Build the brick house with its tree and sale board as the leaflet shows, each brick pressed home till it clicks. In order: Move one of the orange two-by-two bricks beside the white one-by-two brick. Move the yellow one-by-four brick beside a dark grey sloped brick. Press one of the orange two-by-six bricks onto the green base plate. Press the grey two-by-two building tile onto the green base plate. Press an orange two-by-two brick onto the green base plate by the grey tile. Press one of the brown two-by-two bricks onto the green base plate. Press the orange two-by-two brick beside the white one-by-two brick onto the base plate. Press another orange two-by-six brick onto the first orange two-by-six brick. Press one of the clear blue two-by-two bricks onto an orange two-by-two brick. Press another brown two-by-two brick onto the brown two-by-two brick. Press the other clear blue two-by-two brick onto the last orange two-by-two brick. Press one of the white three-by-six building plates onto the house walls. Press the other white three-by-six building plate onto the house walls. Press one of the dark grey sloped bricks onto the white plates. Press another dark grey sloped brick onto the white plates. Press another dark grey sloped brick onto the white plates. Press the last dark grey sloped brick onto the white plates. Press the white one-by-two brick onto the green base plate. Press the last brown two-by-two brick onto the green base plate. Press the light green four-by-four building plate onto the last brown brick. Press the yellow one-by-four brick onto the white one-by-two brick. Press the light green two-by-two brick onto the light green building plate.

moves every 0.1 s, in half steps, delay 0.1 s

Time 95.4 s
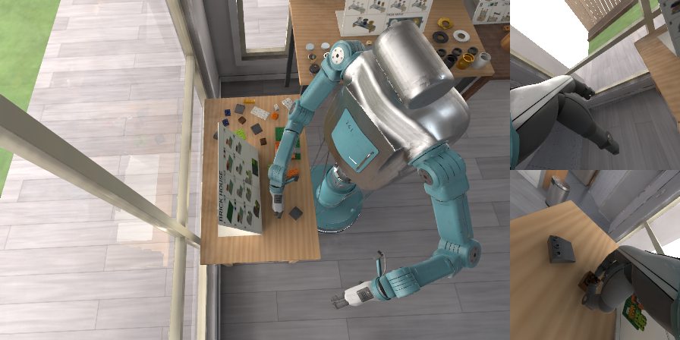C568 R517829333500600500495500400009t518530606i518564607m507544574e540759421 L570762243500600500589500546096t515512623i521394624m504394625e656738276

Rt500498500i500501501
Rt500500499i500498499
R501504502t500503498i500496498m500500497
Rt500506497i501494497
Rt500505498i501495498m500500497
R501498502t500505498i501494498m500500497
R502492506m500500497
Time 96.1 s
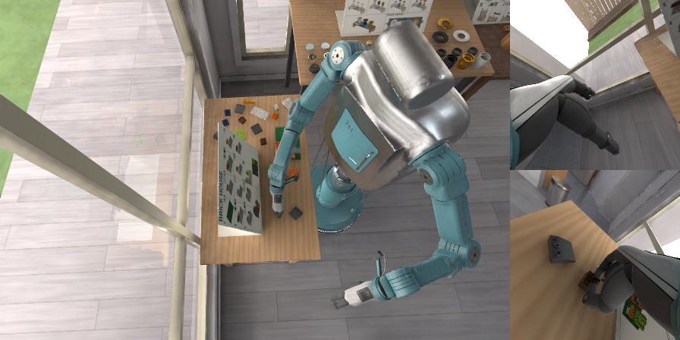C568 R517829333500600500495500400008t518530606i518562607m507544571e540759421 L570762243500600500589500546096t515512623i521394624m504394625e656738276

R503480518500490500500t500506498i501493498m500500497
R508472537500476500500t500505498i501494498m500500497
R514468560500460500500m500500497
R519470580500450500500t500506497i501494497m500500497
R524472595499442498500i501493496m500500497
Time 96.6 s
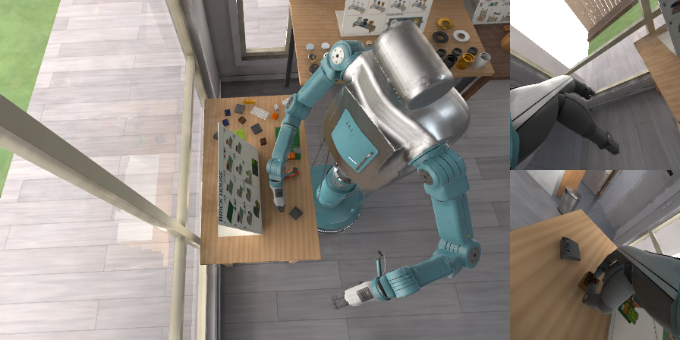C568 R519824340499600500511500401007t518530607i518562608m507544566e536758430 L570762243500600500589500546096t515512623i521394624m504394625e656738276

R526474603501438498500t500507496m500501498
R527478607501436498500t500508496i501492496m500501498
R527482609501436498500
R527486609499436498500
R525488609500436500500
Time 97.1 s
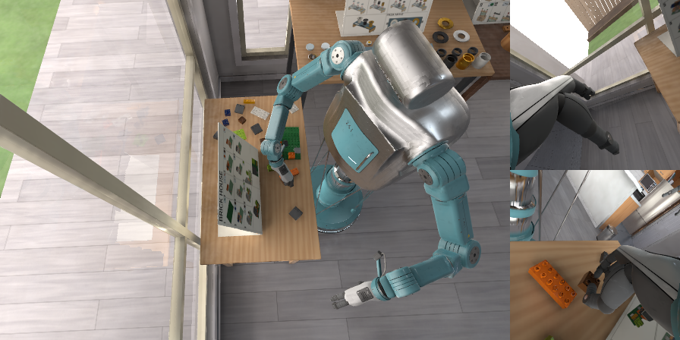C568 R525817367499600500561500421008t518531607i518562608m507545563e528752450 L570762243500600500589500546096t515512623i521394624m504394625e656738276

R527492609502436499500
R527496609501436498500
R527500607501436498500
R525504601502438499500
R520510582502444499500
